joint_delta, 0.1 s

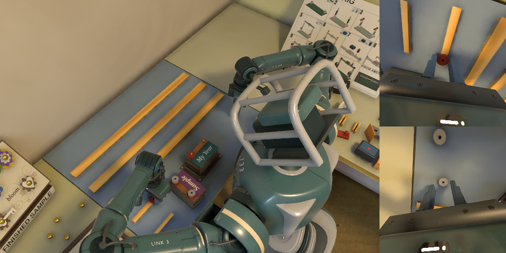R joints 105 75 -96 135 -82 93 -149, 318 -273 45, 2 0 -100, -49 87 -1, 35. L joints 122 53 -122 132 -79 74 -18, 332 199 21, 0 0 -100, 100 0 0, 27. Torso joints 249. Base. Camera -52 549 1055, 36 -50 -79, -79 -61 3

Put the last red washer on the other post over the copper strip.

R500501500501500500500500 L514503512498521515494496 B500500500
